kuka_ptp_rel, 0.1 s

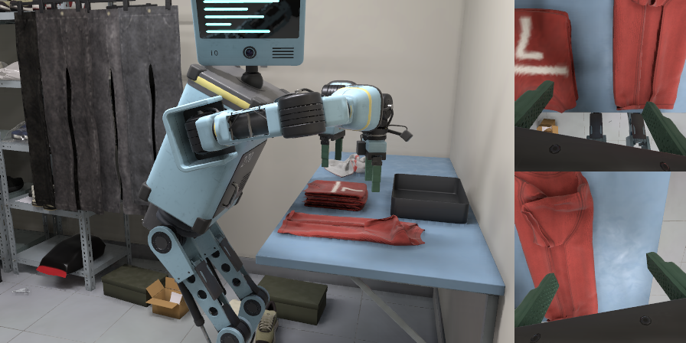R joints 132 31 -98 100 102 -88 55, 498 -124 1009, 1 -1 -100, 23 -97 1, 109. L joints 119 31 -77 127 100 -100 85, 354 94 1014, 0 0 -100, -21 -98 0, 110. Torso joints 412. Base. Camera 567 -1427 1361, -29 93 -25, 96 29 0

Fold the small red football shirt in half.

R: PTP_REL {A1 -0.40, A2 -0.13, A3 0.14, A4 -0.62, A5 -0.53, A6 0.12, A7 -2.83}
R: GRIP(100.2)
L: PTP_REL {A1 -0.37, A2 0.20, A3 0.08, A4 -1.63, A5 -0.89, A6 -0.15, A7 -4.38}
L: GRIP(107.4)
